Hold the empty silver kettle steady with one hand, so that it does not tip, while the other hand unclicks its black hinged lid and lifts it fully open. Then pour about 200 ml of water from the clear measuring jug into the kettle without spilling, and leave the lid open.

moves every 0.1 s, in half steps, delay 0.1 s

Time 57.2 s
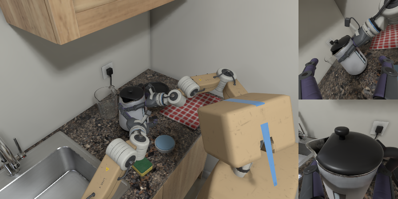C539 R480673455414534537539500592120t500430647i500567648e589646458 L489660419494525597587548493126t500585639i500415640e458664314

R501506496
R501498496
Rt500537504i500437496
hold
hold
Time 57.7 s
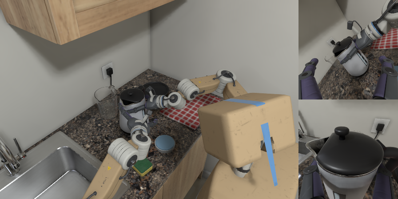C539 R481675455414534537539500592120t500430647i500567648e590647458 L489660419493524597587549494126t500585639i500415640e458664314

hold
L503494493
Le497494496
L501494494
hold
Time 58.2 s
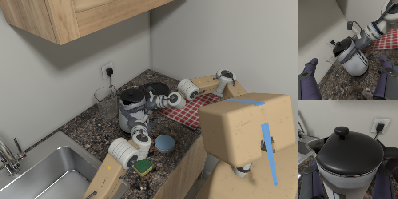C539 R481675455414534537539500592120t500430647i500567648e590647459 L489659419493524597587549494126t500585639i500415640e458663314

L501496496
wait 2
R501496496
R499500496t500524504i500458502
Rt500506502i500490503
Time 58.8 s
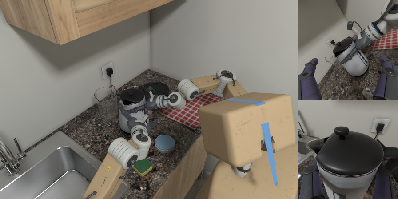C539 R481675454413534537539500592120t500430647i500567648e590647459 L489659419493524597587549494126t500585639i500415640e458663314

R500500498t500499500i500501500
R500500498t500497500i500503500
Rt500495498i500506498
Rt500495498i500507497
Rt500496498i500507497
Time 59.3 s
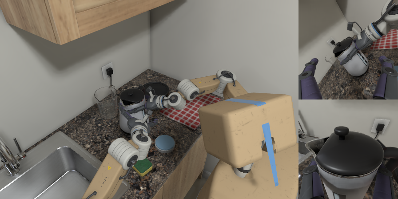C539 R481675454414534537539500592126t500425645i500571647e590647459 L489659419493524597587549494126t500585639i500415640e458663314

Rt500497498i500504498
Rt500499499
Rt500501500
Rt500501501
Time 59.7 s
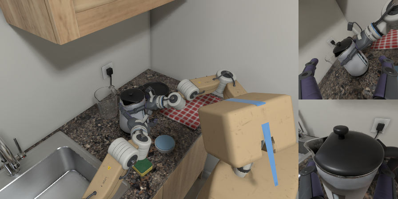C539 R480676455414534537539499592126t500421643i500578644e590647459 L489659419493524597587549494126t500585639i500415640e458663314

hold
R505494495 L502500500502500498500
R520488489 L499510508505498491500e509542503
R537480480 L497524517507494483500e517570505
R551474476499500496500 L496534523510492476500
R554466473497500492500 L496540529512492474500
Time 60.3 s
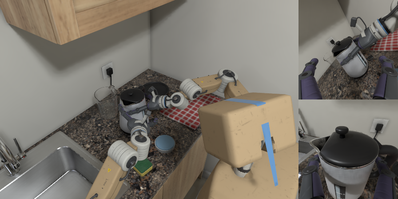C539 R486673452413534537539500592126t500421644i500578644e593644459 L489663422493522597591541498126t500585639i500415640e461674315

R554454473494500487500 L493544532513490470500
R547440476493500483500t500505502i500497502 L491548534515490467500
R530426485492500477500e504416473 L491550536517490467500
R511420490492500475500t500506502i500490502e498406464 L490550540517488467500
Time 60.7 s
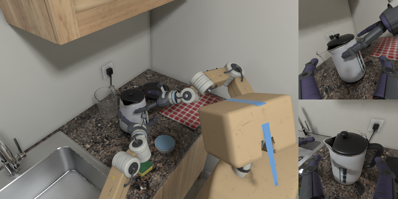C539 R495665448416541535538500592126t500423644i500577645e596636457 L487671428491516598597522505126t500585639i500415640e465685315

R489426494493502479500i500496501e488416459 L484544551514490473500
R471442496494502485500t500509500i500490500e472442464 L479536562511494480500t500499501i500502501
R459468498t500511500i500488500 L480524566506496489500t500489505i500516507
R461488498t500510500i500488500 L483510561t500499501i500503502
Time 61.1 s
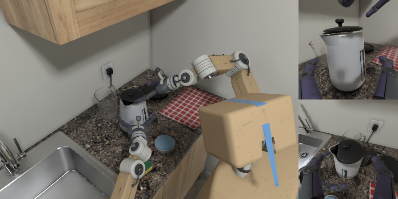C539 R493651447423556532538500592116t500433647i500566647e592618449 L483682442487509599599501513126t500584640i500416641e475692321

R479496497t500507500i500488500 L490502550t500487505i500521507
R495496497t500505500i500488500 L495498535t500502500i500496499e517476532
Rt500505499i500488500 L501496516t500503499i500494498
Rt500506500i500488500 L503494504i500492497
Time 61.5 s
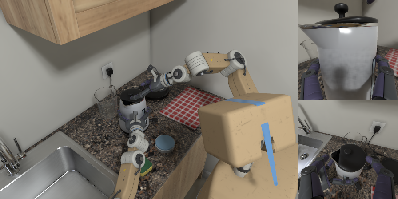C539 R489651448424556532538500592093t500442647i500552647e589618448 L481684451486509599599500514126t500575644i500426645e478689327

Rt500508500i500488500 Li500496498
Rt500509500i500488500 Li500499500
Rt500509500i500489500
Rt500508500i500495500 Li500501500
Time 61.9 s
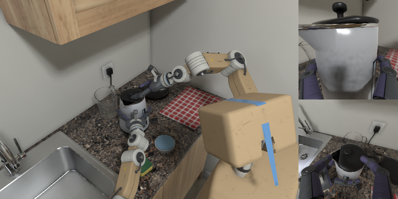C539 R489651448423556532538500592069t500452646i500538647e589618448 L481683452486509599599500514126t500582642i500418642e478688328

Rt500508500i500496500
Rt500511500
Rt500502499i500495499
Rt500512498i500480495
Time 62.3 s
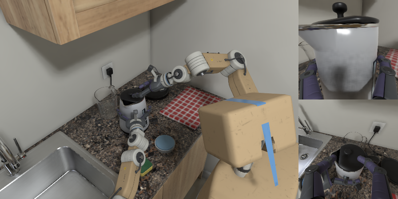C539 R489651448423556532538500592050t500465646i500531647e589618448 L481683452486509599599500514126t500582642i500420643e478688328

Rt500502500i500497500 Lt500498502i500501501
R495500497i500503501 Lt500495503i500504502
R488506500500498500500t500501501 Lt500495503
R480512503t500503500 Lt500495502i500504502
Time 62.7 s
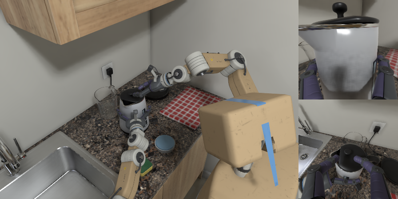C539 R489651448423556532538500592039t500468646i500524646e589618448 L481683452486509599599500514126t500580644i500421643e478688328

R475516506500498500500 Li500503502
R472518504 Lt500497501
R476514504 Lt500498501i500498499
R482510503 Lt500497500
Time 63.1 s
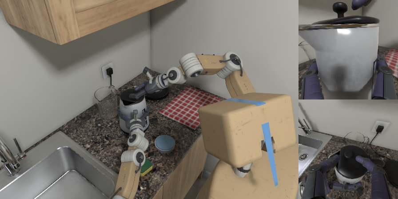C539 R483654449423556531537500593040t500471646i500527646e585620448 L481683452486509599599500514126t500574646i500423645e478688328

R488506502 Lt500496500
R494502499 Lt500496500
R497500496 Lt500496500
R499498496 Lt500499501i500503501
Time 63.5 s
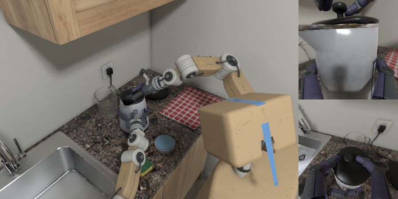C539 R480657450423556531537500593040t500471646i500527646e583622448 L481683452486509599599500514126t500570646i500421644e478688328

Rt500502500i500498500 Lt500484504i500526507
Rt500505500i500496500 Lt500468504i500549507
Ri500496500 Lt500458502i500561503
Rt500505500i500496500
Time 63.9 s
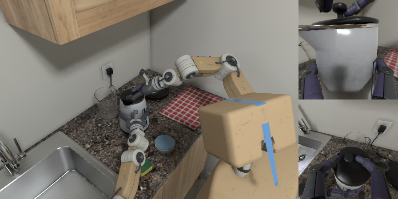C539 R480657450423556531537500593036t500473646i500526646e583622448 L481683452486509599599500514126t500568647i500426645e478688327

Rt500505500i500496500 Lt500455499i500564503
Rt500505500i500496500
Rt500505500i500496500 Lt500456499
Rt500505500i500496500
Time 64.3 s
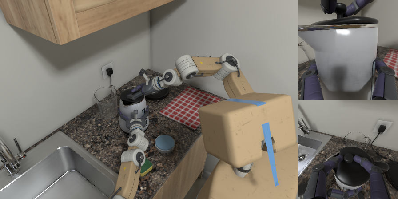C539 R480657450423556531537500593024t500480646i500521646e583622448 L481683452487509599599500514125t500567647i500425645e478688328

Rt500505500i500501500
Rt500508497i500487496
Rt500520490i500468485
Rt500530482i500455471
Rt500531481i500455469
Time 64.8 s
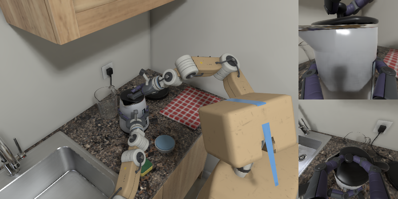C539 R480657450423556531537500593017t500484645i500518646e583622448 L481683452486509599599500514125t500567646i500426645e478688328

Ri500455470
Rt500525486i500461476
Rt500527484i500459473
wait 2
R501494494494498501500
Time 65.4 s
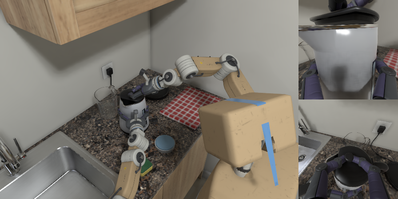C539 R480657451423555531537499593010t500488644i500515644e583622448 L481683452486509599599500514125t500567646i500426645e478688327

R503490495488498502500
R504486497483500505500
R504482499477500508500
R505478503471500511500
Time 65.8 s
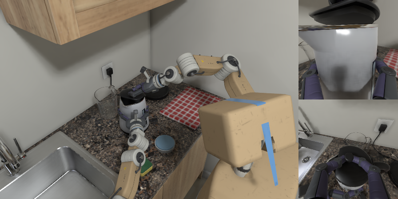C539 R481655452420555525537511592010t500488644i500515644e586624450 L481683452486509599599500514125t500567646i500426645e478688327

R507476505465500512500
R507476507463500512500
R507476509464500514500
R508478511466498514500
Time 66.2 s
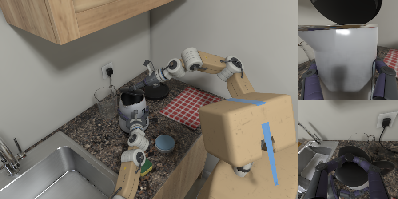C539 R481651454416553514535533588010t500489644i500515644e590627453 L481683452486509599599500514125t500567646i500426645e478688327

R508478511463498512500
R508480511465500512500
R508482513466500514500
R508484515464498514500 Li500563503
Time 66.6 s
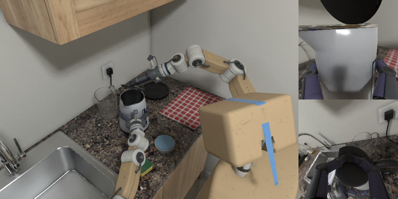C539 R483647457411546502531556577010t500489644i500515644e596632456 L481683452486509599599500514125t500567646i500425645e478688327

R508484515463498512500
R508486515465500512500
R508488515466500514500
R511488517464498514500
